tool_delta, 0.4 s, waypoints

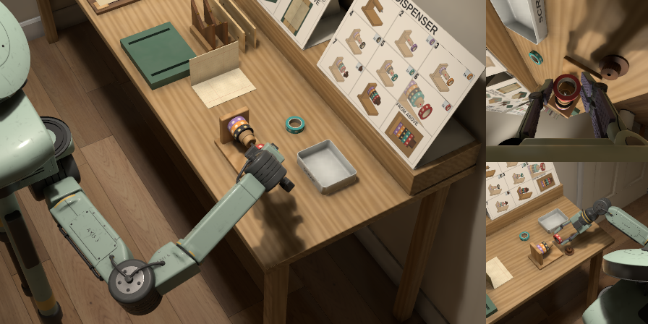R 36 1490 1275, -1 68 74, -68 54 -50, 48. Base. Camera 1571, -1 76 65, 100 1 0

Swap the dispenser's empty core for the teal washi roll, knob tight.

R506497499490522474490 B500500500
